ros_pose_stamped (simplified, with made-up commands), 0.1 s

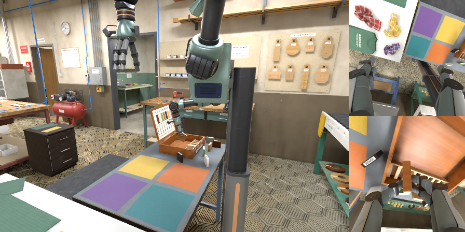R 250 -416 967, -25 -10 -96, 21 -98 4, 11, tips 0 -14 145, 12 14 147, -12 13 147. L 315 326 1462, 0 0 -100, 0 -100 0, 126, tips 0 75 145, 12 -74 147, -12 -74 147. Base. Camera 23 971 1458, 19 -95 -24, -98 -20 0
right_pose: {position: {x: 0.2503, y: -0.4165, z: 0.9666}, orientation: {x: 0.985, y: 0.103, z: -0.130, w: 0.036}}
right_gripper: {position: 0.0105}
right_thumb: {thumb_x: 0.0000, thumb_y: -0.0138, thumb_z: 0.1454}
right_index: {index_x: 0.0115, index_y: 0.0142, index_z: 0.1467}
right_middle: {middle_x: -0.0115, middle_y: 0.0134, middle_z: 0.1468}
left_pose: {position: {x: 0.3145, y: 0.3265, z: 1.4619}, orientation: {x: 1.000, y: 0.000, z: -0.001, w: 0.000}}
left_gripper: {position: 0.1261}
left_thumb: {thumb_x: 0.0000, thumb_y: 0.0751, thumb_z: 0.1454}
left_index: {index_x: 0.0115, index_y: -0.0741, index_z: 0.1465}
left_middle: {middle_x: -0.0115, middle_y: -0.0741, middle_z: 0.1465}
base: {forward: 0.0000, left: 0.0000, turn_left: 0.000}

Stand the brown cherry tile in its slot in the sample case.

right_pose: {position: {x: 0.2286, y: -0.4416, z: 0.9632}, orientation: {x: 0.987, y: 0.035, z: -0.157, w: 0.020}}
right_gripper: {position: 0.0000}
right_thumb: {thumb_x: 0.0000, thumb_y: 0.0023, thumb_z: 0.1381}
right_index: {index_x: 0.0115, index_y: 0.0019, index_z: 0.1419}
right_middle: {middle_x: -0.0115, middle_y: -0.0004, middle_z: 0.1410}
left_pose: {position: {x: 0.3144, y: 0.3263, z: 1.4621}, orientation: {x: 1.000, y: 0.000, z: -0.001, w: 0.000}}
base: {forward: -0.0001, left: -0.0001, turn_left: 0.000}
